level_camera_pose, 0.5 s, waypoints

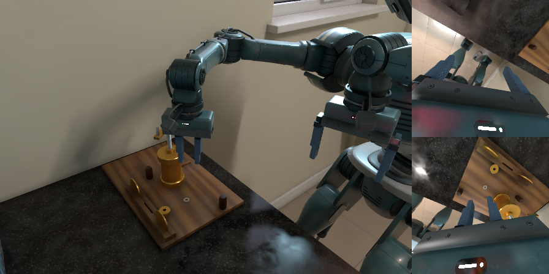R -43 412 575, -1 100 0, -99 -1 17, 30. L 266 338 451, 0 100 0, -79 0 61, 110. Base. Camera 586, 0 52 85, 100 1 0
R489603394499600500401499517030 L567584363500600500421500561110 B500500500

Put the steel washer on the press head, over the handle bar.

R489625394499600501400499508030
